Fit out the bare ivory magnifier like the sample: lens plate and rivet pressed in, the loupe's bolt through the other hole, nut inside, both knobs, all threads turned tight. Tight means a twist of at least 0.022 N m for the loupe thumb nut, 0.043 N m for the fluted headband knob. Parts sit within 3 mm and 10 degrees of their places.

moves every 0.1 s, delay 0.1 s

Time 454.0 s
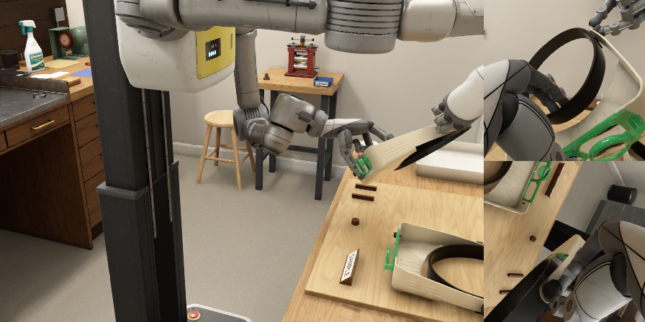C524 R602580479496556583420548463004t516536634i517565635m507548568r489547560e540521427 L574610496548573451412539473066t512491634i526410635m507408635r489453560e504618591

Rt501509497i502490497 Lt504452488
Rt500504499i501494498 Lt504452488
Rt500502500i500496499m500500501 Lt504452488
Rt500501500i500497499m500500502r500499502 Lt504452488
Rm500499503r500498503 Lt504452488
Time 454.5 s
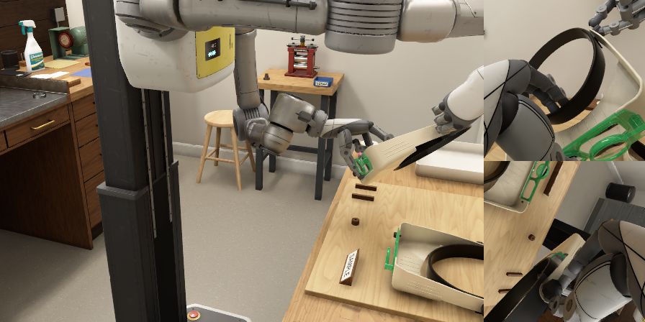C524 R602580480495556583420548463006t516535634i517565635m507548568r489547560e540521428 L574610496548573451412539473066t512491634i525410635m507408635r489453560e504618591

Rm500499504r500498503 Lt504452488
Rt501504499i501495499r500499503 Lt504452488
Lt503452488
Lt503452488
Lt503452488
Rt500503499i500496499m500500501 Lt503452488
R499500499t500501500i500499500 Lt503452488
R500501498499499498500t500499500i500501500m500500499 Lt503452488
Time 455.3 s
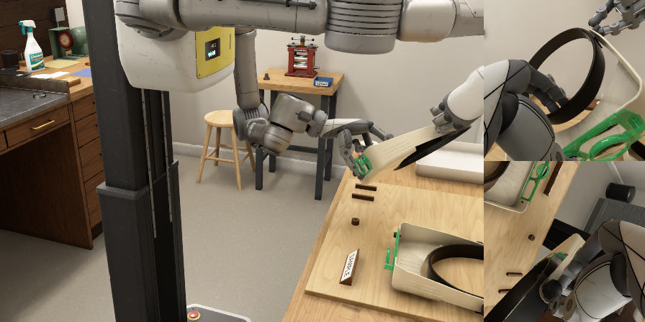C524 R602580479495556583420548463005t516535634i517566636m507547573r489545565e540521428 L574610496548573451412539473066t512491634i525410635m507408635r489453560e504618591

R500501499498487485500m500500499 Lt503452488
R500499500497473469500t500499500i500501500e490489481 Lt503452488
R499498501497464461500t500499500 Lt503452488
R498497501497464461500t500497500i500502500 Lt503452488
R498497501498476473500t499494499i500507499m500500502r500500502 Lt503452488
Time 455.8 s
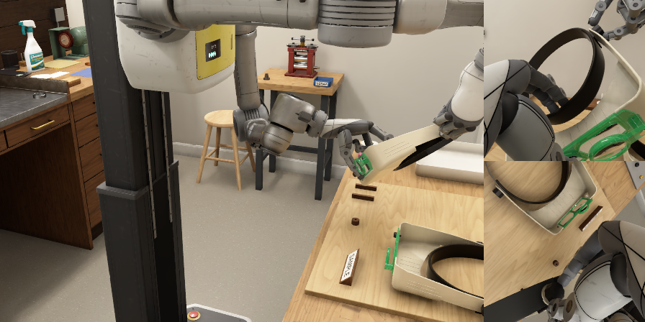C524 R602581479489563577466571438009t516532634i517568636m507547572r489545565e536518421 L574610496548573451412539473066t512492634i525410635m507408635r489453560e504619591

Rt499493499i500506499m500499504r500499504 Lt503452488
R499500501500499498500t499495500m500498504r500499504 Lt503452488
Rt500499500m500499504r500499504 Lt503452489i499525496
Rm499501504 Lt503452489
Rt500502500 Lt503452488
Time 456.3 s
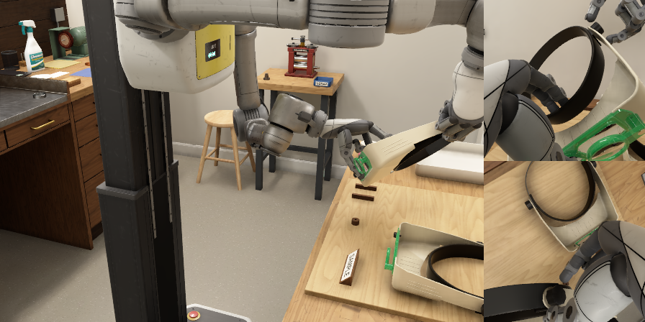C524 R602581479489565575488574434018t515526634i517574635m507546577r489543570e532517415 L574610496548572450412539472066t512492634i526411635m507408635r489453560e504619591

Lt503452488
Ri499499500 Lt503452488
Lt503452489
Rm500500501 Lt503452488
Lt503452488
Lt503452488
Lt503452488
Rt500501500 Lt503452488
R498498502t500504500i500496500 Lt503452488
R498497503 Lt503452488
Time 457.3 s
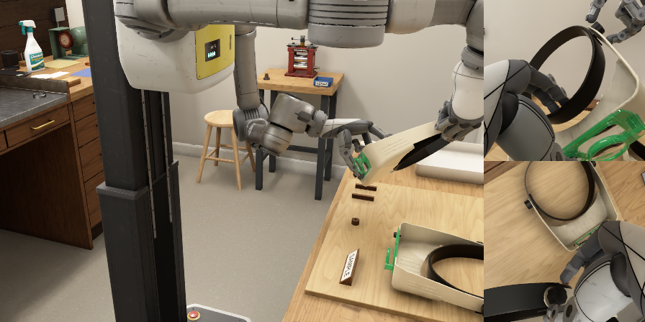C524 R602581479489565575487574434017t515527634i516575635m507546580r489543571e532517415 L573610496548572450412539472066t512492634i526411635m507408635r489453560e504619591

R498497502t500503500i500496500 Lt503452488
Rt500503500i500496500 Lt503452488
Ri500496500 Lt503452488
Rt500503500i500496500 Lt503452488
Rt500501500i500499500 Lt503452488
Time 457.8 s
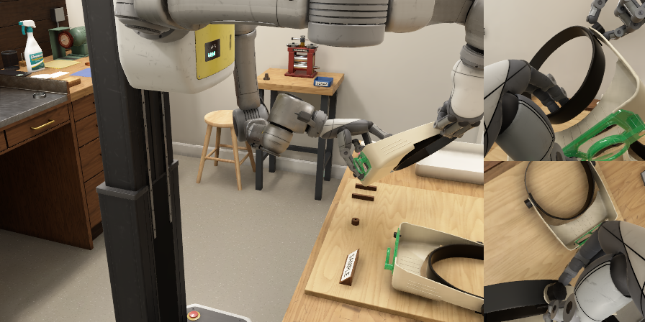C524 R601580479489565575487574434010t516532634i516569636m507547580r489543571e532516415 L574610496548572450412539472066t512492634i526411635m507408635r489453560e504619591

R499499501500501501500t500506498i501494498m500500499r500500499 Lt504452488
R498499501500505505500t501511497i502489496m500500496r500500497e506498507 Lt504452488
R498499501501509510500t501513496i502487496 Lt504452488
R499499501501511512500t501513496m500500496r500500497 Lt504452488
R499499500501512513500t501513497m500500497r500500497 Lt504452488
R499499500501512513500t500508498i501492498m500500497r500500497 Lt504452488
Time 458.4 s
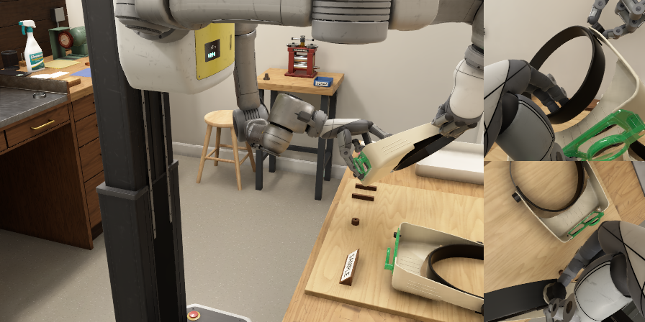C524 R601580479489563577472572437007t516534633i517567635m507547576r489543568e534516418 L574610496548572450412539472066t512491634i526411635m507408635r489453560e504619591

R499499500501511512500t500504499i500496499m500500497r500500497 Lt504452488
R499499500500507508500t500504499m500500497r500501497 Lt504452488
Rm500501497 Lt504452488
R498499501500500500500t500505499r500502499 Lt504452488
Lt504452488
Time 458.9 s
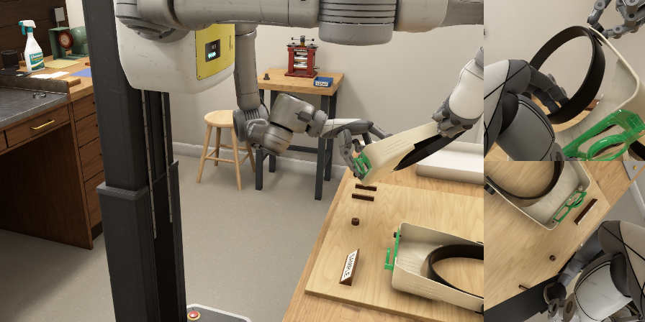C524 R602580479491561579451566443008t516533634i517568635m507547571r489544563e537517422 L574610496548572450412539472066t512491634i526411635m507408635r489453560e504619591

Lt504452488
Lt504452488
Lt504452488
Lt504452488
Lt504452488
Lt504452488
Lt504452488
Lt504452488
Lt504452488
Lt504452488
R499499500500502502500 Lt504452488
R499499500500506506500 Lt504452488
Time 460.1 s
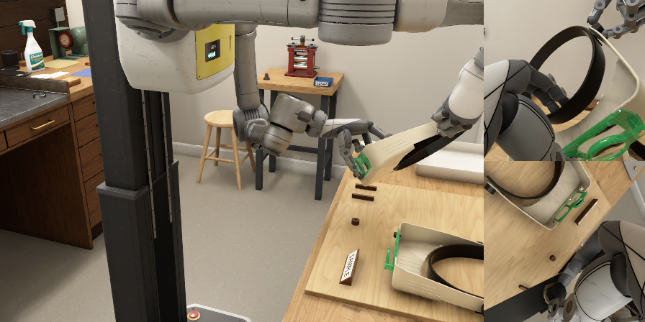C524 R601580479491561579451567444009t516533634i517567635m507548570r489546563e536517421 L574610496548572450412539472066t512492634i526411635m507408635r489453560e504619591

R499500500501510511500 Lt504452488
R499500501501513514500 Lt504452488
R498500501501515517500 Lt505452488
R498499501502516518500t500506499i501495499 Lt505452488
R498499501502513515500t500507499i501494499 Lt505452488
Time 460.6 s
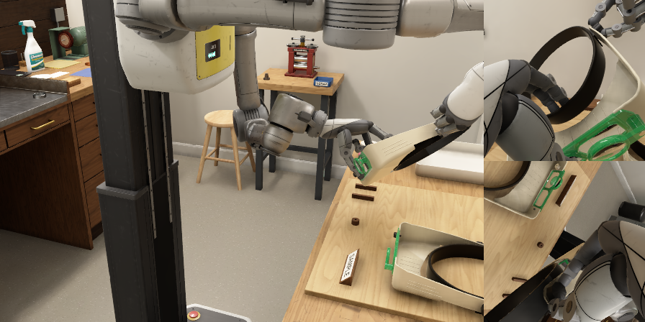C524 R601580479495558582426553458008t516533634i517567635m507548570r489546563e539519425 L574610496548572451412539472066t512492634i527411635m507408635r489453560e504619591

Rt500508498i501493498r500500499 Lt505452488
R498499501500502502500t500506498i500495498 Lt505452488
Rt500505498 Lt505452488
Rt500505498i501495499 Lt505452488
R499499500t500506499r500500501 Lt505452488
Lt505452488i497525495
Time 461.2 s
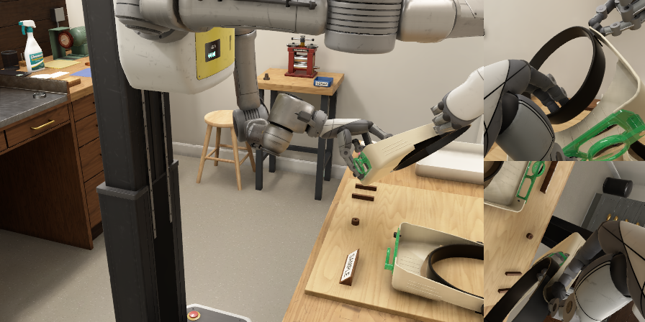C524 R601580479496556583418545466008t516533634i517567635m507548570r489546562e540521428 L573610496548572450412539472066t512492634i526411635m507408635r489453560e504619591

Lt505452488
Lt505452488
Lt505452488
Lt505452488
Lt505452488
Lt505452488
Lt505452488
Rt500504499i500497499 Lt505452488
R498498501t500501500i500499500 Lt505452488
R497498502499495495500t500499500i500501500 Lt505452488
R498498502498482480500 Lt505452488
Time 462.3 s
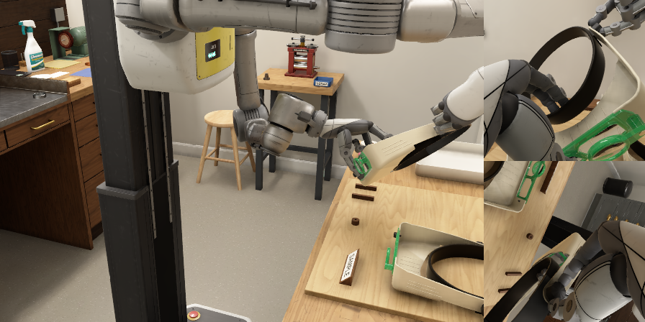C524 R602580479496556583418546465009t516533634i517568635m507548570r489546563e540521428 L574610496548572451412539473066t512492634i526411635m507408635r489453560e504619591

R499498501497469466500t500499500i500501500e487487480 Lt505452488
R498498501497463459500t500499500i500501500 Lt505452488
R498498501497462457500t500497500i500504500 Lt505452488
R498498501497462457500t500496500 Lt505452488
R498498501497462457500m500500502r500499501 Lt505452488
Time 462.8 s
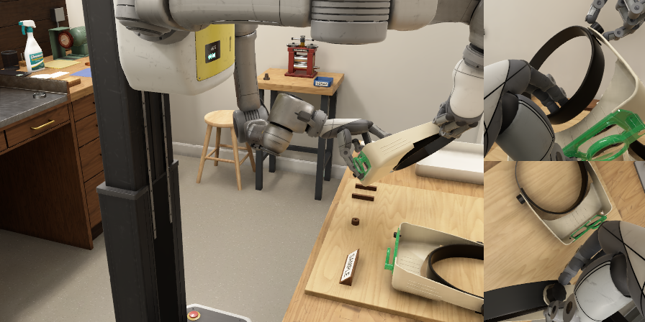C524 R601580480489565575489574434014t515530634i517571635m507548570r489546563e533516417 L573610496548572450412539472066t512492634i526411635m507408635r489453560e504620591

R498498501497462457500t500499500m500499505r500499505e471507467 Lt505452488
R498498502497462457500m500500506r500499506 Lt505452488
R497498502497462457500m500500506r500499506 Lt505452488
R496499502498466462500t500504500i499498500m500500506r500499504 Lt505452488
R497499501499480477500t501506500i499495500m500500504 Lt505452488
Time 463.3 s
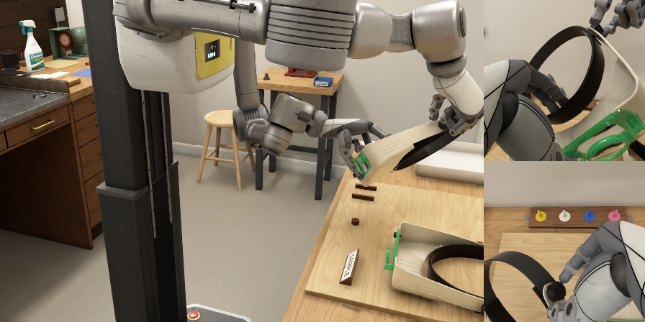C524 R601580480495577563579542455016t515528634i517573635m507547577r489544570e518521400 L573610496548572450412539472066t512492634i526411635m507408635r489453560e504619591

Lt505452488
Rt501504500i501495500 Lt505452488
Rt500504499i501496499m500500499 Lt505452488
Rt500508497i501491497m500500497r500500497 Lt505452488
Rt501511496i502489496m500500496 Lt505452488
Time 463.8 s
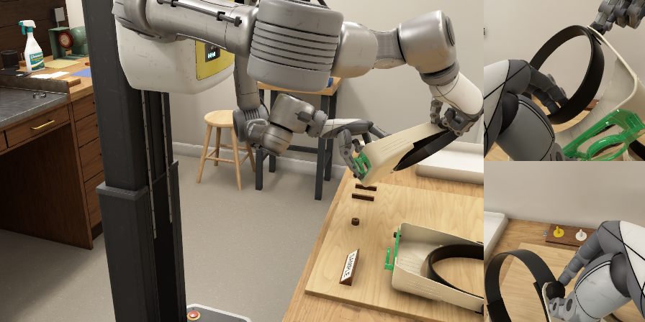C524 R601580480498578563588531464007t516534634i517568636m507547580r489543571e513525396 L574610496548572450412539472066t512492634i526411635m507408635r489453560e504619591

Rt501511497r500500497 Lt505452488
Rt501512497i501489497m500500497r500500497 Lt505452488
Rt501512497i501489497m500500497r500500497 Lt505452488
Rt501512497m500500497r500500497 Lt505452488
Rt501512496m500500497r500501497 Lt505452488
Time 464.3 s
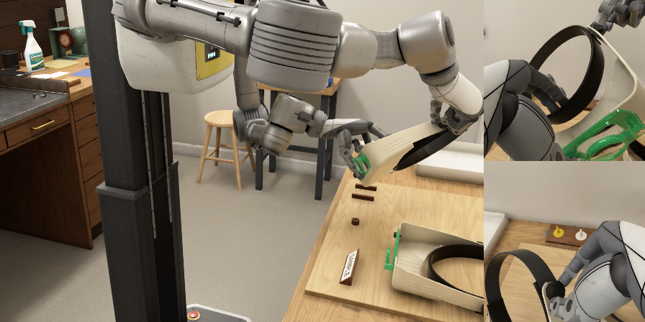C524 R601580479498578563588531464006t516535634i517567635m507548574r489543565e513525396 L574610496548572450412540472066t512492634i526411635m507408635r489453560e504619591

Rt501513496i502488496m500500497r500501497 Lt505452488
Rt501513496m500500497r500501497 Lt504452488
Rt501513496i502487496m500500497 Lt504452488
Rt501513496m500501497r500501499 Lt504452488
Rt501513496r499502499 Lt504452488
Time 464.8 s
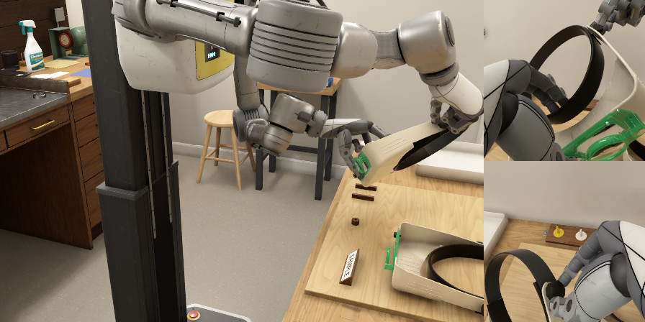C524 R601580479498578563588531464006t516535634i517567635m507548569r489545561e513525396 L574610496548572450412540472066t512492634i526411635m507408635r489453560e504619591

Rt501513496 Lt504452488
Rt501513496 Lt504452488
Rt501513496 Lt504452488
Rt501513496 Lt504452488
Rt501513496 Lt504452488
R499499501501508509500t501513496 Lt504452488
R500499501502522525500t501513496 Lt504452488
R500499502502533537500t501513496e532474527 Lt504452488e501500500
R500498503502537542500t501513496 Lt504452488
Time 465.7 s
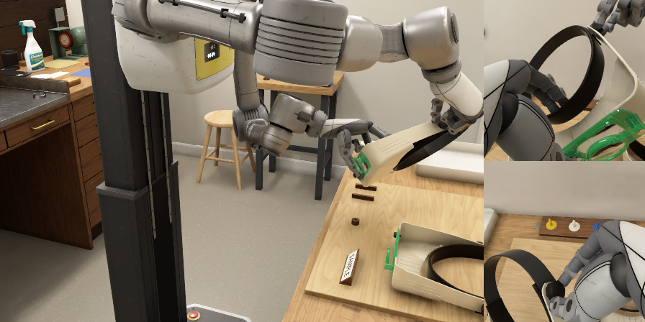C524 R601580479495576565576545453007t516535634i517567635m507549568r488547560e516523399 L573610495548572451412540472066t512492634i526411635m507408635r489453560e504619591

R500498502502538543500t501513496 Lt504452488
R499498501503538543500t501513496 Lt504452488
R498498501502530534500t501513496 Lt504452488
R498498501500515518500t501513496 Lt504452488
Lt504452488
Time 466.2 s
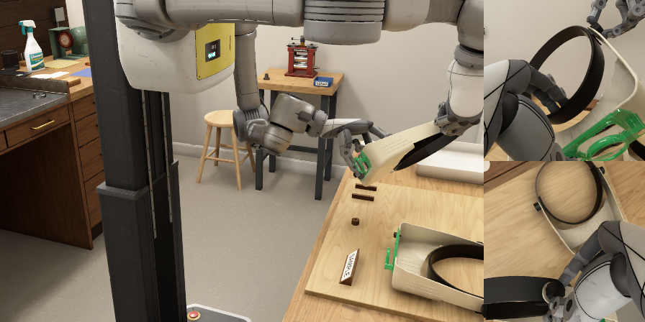C524 R601580480489565575492575434007t516535634i517567635m507549568r488547560e531515414 L574610496548572450412539472066t512492634i526411635m507408635r489453560e504619591

Lt504452489i498524496
R499498501500500500500 Lt504452488
R499499501 Lt504452488
Lt504452488
R499499500 Lt504452488
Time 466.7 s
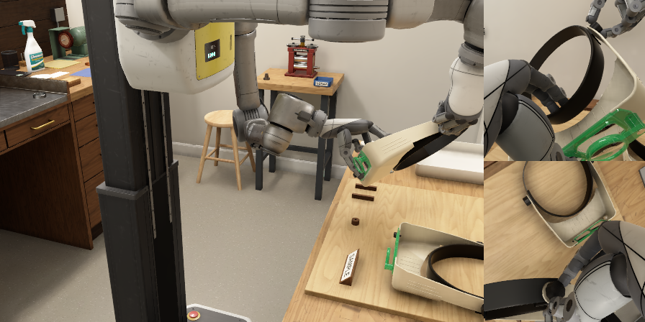C524 R601579480489565575486574434007t516535634i517567635m507549568r488547560e532515416 L574610496548572450412539472066t512492634i526411635m507408635r489453560e504619591

Lt504452488
Lt504452488
Lt504452488
Lt504452489
Lt504452489
R499499500500501501500 Lt504452488
R500499500501513513500 Lt504452488
R500499500502527529500 Lt504452488
